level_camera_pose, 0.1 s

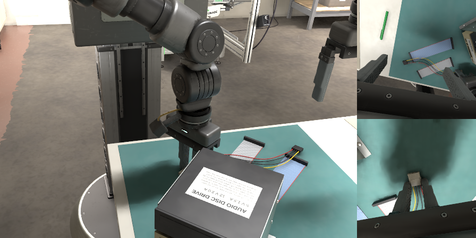R 46 492 584, 0 100 0, -74 0 67, 22. L 316 275 554, 0 100 0, -95 0 -31, 110. Camera 504, 2 53 85, 100 -4 0
R512623396500600500426500567022 L579569389500600500405500469110

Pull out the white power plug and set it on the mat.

R512623396500600500426500567048
